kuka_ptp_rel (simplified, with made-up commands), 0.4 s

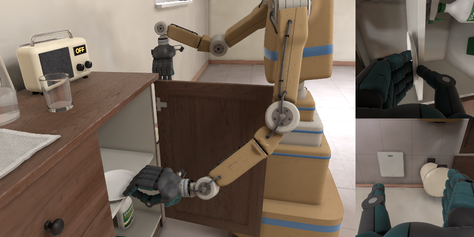R joints 56 17 66 19 -116 -80, 657 -242 661, -6 0 -100, 0 100 0, 156, tips 0 -96 181, 43 93 184, 14 93 184, -14 93 184, -43 93 184. L joints 4 29 50 -2 34 30, 551 522 450, 99 1 -17, -17 1 -99, 2, tips 0 16 179, 43 -12 183, 14 -12 183, -14 -12 183, -43 -12 183. Torso joints 289. Camera 154 1272 1080, 26 -88 -40, -96 -27 -5

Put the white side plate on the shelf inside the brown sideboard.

L: PTP_REL {A1 0.03, A2 0.00, A3 -0.06, A4 -0.03, A5 0.02, A6 0.03}
L: GRIP(11.1)
L: SET_thumb({thumb_x 0.0, thumb_y 27.8, thumb_z 9.3})
L: SET_index({index_x 0.0, index_y -19.6, index_z 5.3})
L: SET_middle({middle_x 0.0, middle_y -17.3, middle_z 4.4})
L: SET_ring({ring_x 0.0, ring_y -17.3, ring_z 4.4})
L: SET_little({little_x 0.0, little_y -19.6, little_z 5.2})
